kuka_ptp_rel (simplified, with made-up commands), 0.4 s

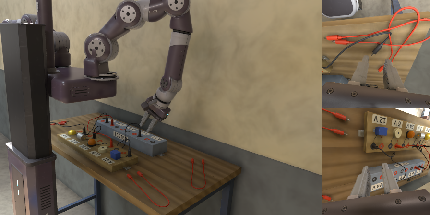R joints 53 43 20 126 -137 -25 66, 210 -280 1001, -3 52 -85, -27 82 51, 27. L joints 106 61 25 100 -112 -24 -11, 75 452 890, 44 -14 -89, 29 96 -1, 33. Torso joints 883. Base. Camera -512 -1049 1348, 70 67 -25, 70 -71 5

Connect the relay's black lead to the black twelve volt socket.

R: PTP_REL {A1 6.57, A2 -2.84, A3 3.18, A4 -0.45, A5 -3.65, A6 2.49, A7 -18.43}
